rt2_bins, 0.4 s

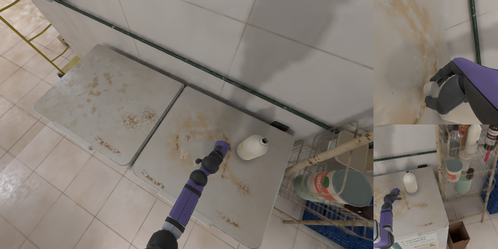R 494 -68 959, 14 -45 -88, 95 31 -1, 29, tips 16 22 122, 25 67 123, 7 66 123, -8 28 64, -17 31 56. Base. Camera 248 28 1810, 31 18 -93, 49 -87 0

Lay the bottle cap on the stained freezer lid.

0 127 129 119 128 128 128 216 128 128 128 128 128 128 128 128 128 128 128 128 128 128 128 128 128 128
